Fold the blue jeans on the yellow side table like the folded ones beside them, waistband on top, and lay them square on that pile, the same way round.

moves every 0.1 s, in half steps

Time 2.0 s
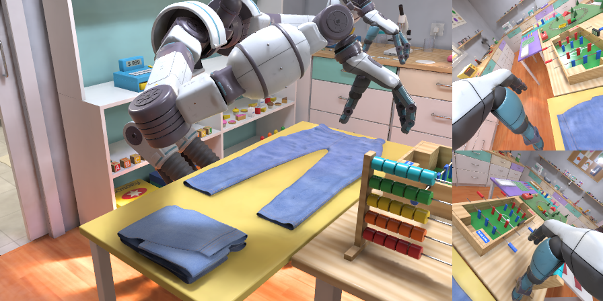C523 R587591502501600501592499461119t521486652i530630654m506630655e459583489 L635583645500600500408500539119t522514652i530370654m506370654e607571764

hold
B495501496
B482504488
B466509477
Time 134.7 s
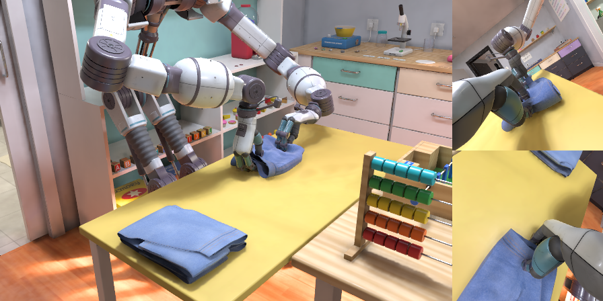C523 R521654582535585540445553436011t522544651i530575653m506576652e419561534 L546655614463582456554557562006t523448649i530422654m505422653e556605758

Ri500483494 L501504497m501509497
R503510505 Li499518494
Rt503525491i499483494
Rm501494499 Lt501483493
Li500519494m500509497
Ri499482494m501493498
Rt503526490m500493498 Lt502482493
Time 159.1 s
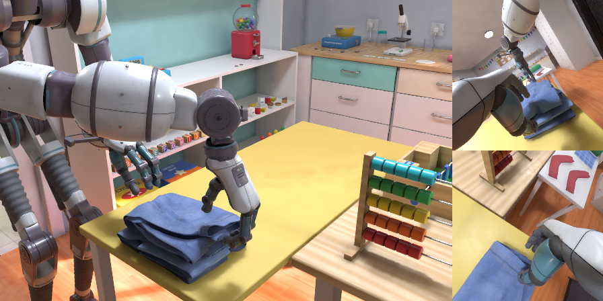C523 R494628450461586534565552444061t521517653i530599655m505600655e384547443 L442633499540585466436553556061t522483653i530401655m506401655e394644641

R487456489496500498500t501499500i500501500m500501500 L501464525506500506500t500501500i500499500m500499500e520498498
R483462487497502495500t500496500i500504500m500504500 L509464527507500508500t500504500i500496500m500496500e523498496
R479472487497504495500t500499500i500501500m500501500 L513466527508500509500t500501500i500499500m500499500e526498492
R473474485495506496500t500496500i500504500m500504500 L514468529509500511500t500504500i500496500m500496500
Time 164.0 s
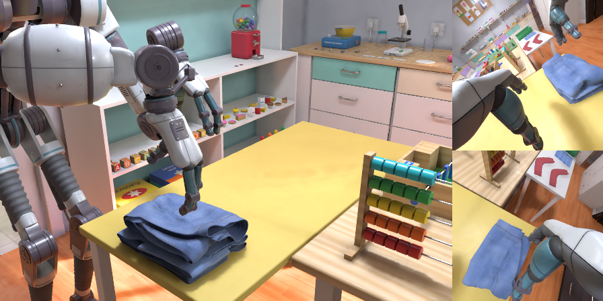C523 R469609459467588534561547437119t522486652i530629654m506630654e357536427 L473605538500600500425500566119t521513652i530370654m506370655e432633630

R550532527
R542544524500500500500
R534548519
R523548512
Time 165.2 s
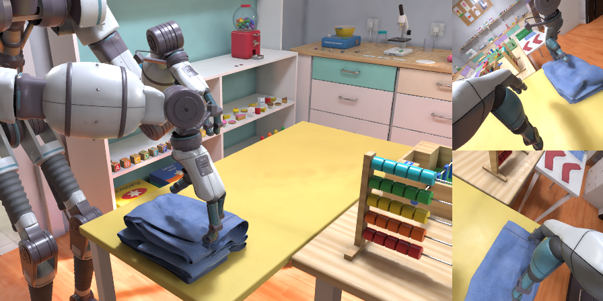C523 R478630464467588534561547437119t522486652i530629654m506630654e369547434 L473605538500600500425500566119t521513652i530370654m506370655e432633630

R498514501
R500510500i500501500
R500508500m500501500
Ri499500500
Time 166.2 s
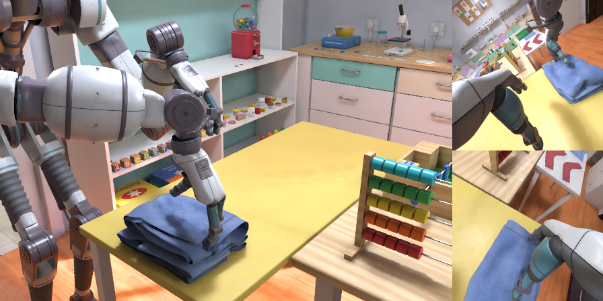C523 R478632464468588534561547436119t522486652i529629654m506630654e369548434 L473605538500600500425500566119t521513652i530370654m506370655e432633630

R500484500i501502499
R500478500
R500474500
R500470500i500503499
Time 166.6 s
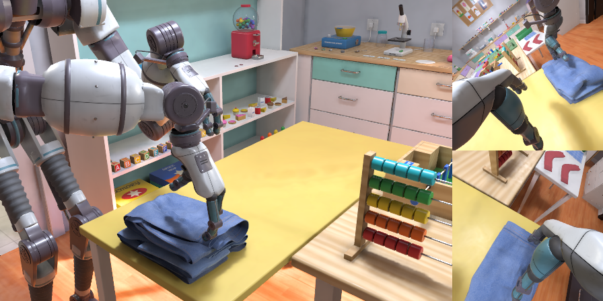C523 R478627464468588534561547437119t522486652i530626655m506631654e369546433 L473605538500600500425500566119t521513652i530370654m506370655e432633630

R500468500
R500466500
R500464500
R500464500497500499500
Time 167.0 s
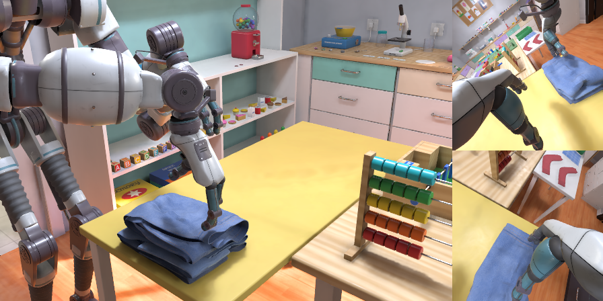C523 R478621464468588534561547436119t522486652i530627654m506631654e368543433 L473605538500600500425500566119t521513652i530370654m506370655e432633630

R496464498496502498500
R487464494495502496500
R474462487494504494500
R457464481494504494500
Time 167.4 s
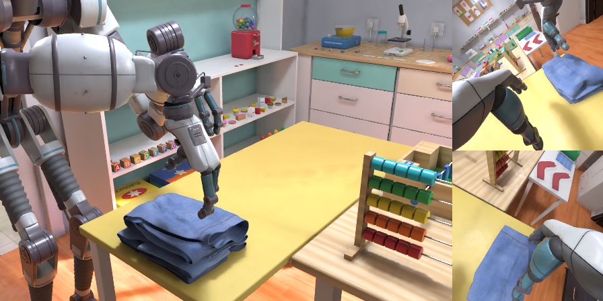C523 R476613463471590531561543434119t522486652i530627654m506631654e364539430 L473605538500600500425500566119t521513652i530370654m506370655e432633630

R445466476493504495500e440472472
R434468469493504495500
R426468464494504494500
R417472460494502494500
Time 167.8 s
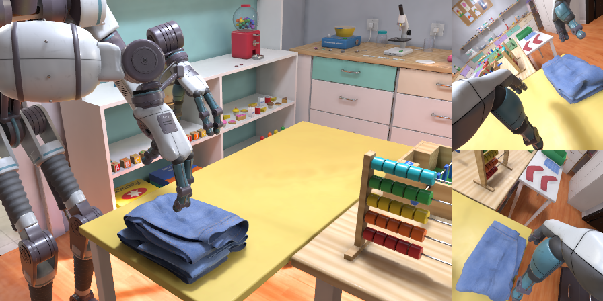C523 R462606457476593527561536430119t522486652i530627654m506631654e349534424 L473605538500600500425500566119t521513652i530370654m506370655e432633630

R414472459493502495500
R414476459494504497500
R415478461495504496500
R421482463496502498500
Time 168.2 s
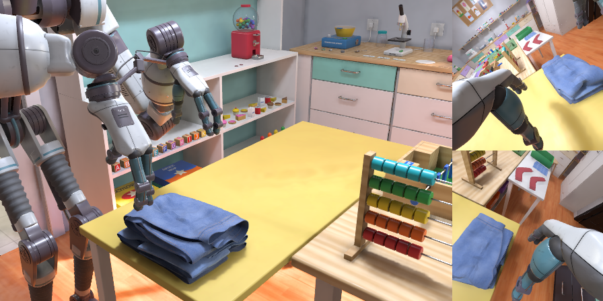C523 R445601448481595523561530427119t522486652i530627654m506631654e328532419 L473605538500600500425500566119t521513652i530370654m506370655e432633630

R427484466496502498500e417486492
R437488472496502498500e431486496
R449490476
R465494483
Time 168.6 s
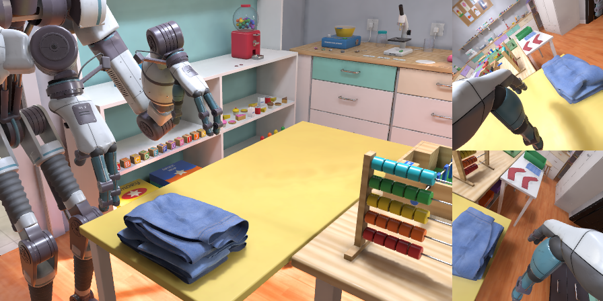C523 R431598442484596521561526425119t521486652i530627654m506631654e313529418 L473605538500600500425500566119t521513652i530370654m506370655e432633630

R480496489500500500500
R491500496
hold
hold
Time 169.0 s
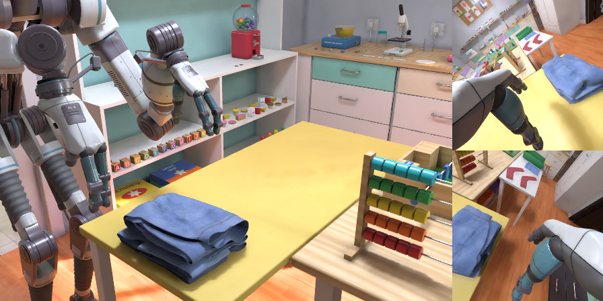C523 R428598441484596521561526425119t521486652i530627654m506631654e309529418 L473605538500600500425500566119t521513652i530370654m506370655e432633630

hold
hold
hold
hold
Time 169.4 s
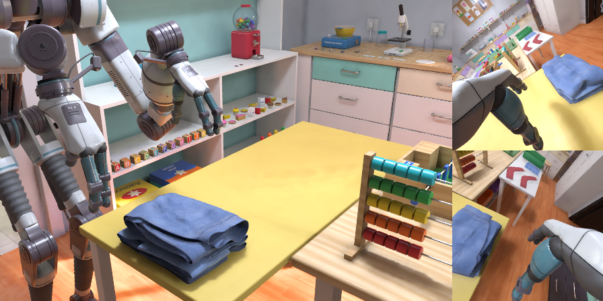C523 R428598441484596521561526425119t521486652i530627654m506631654e309529418 L473605538500600500425500566119t521513652i530370654m506370655e432633630

hold
hold
hold
hold
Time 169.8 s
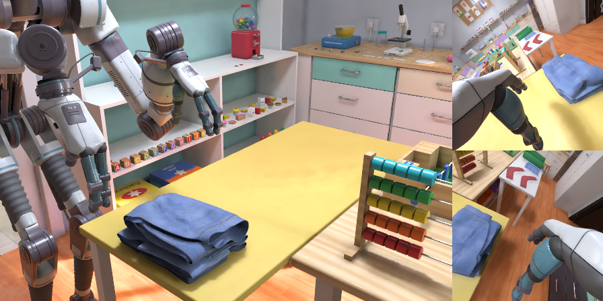C523 R428598441484596521561526425119t521486652i530627654m506631654e309529418 L473605538500600500425500566119t521513652i530370654m506370655e432633630

done
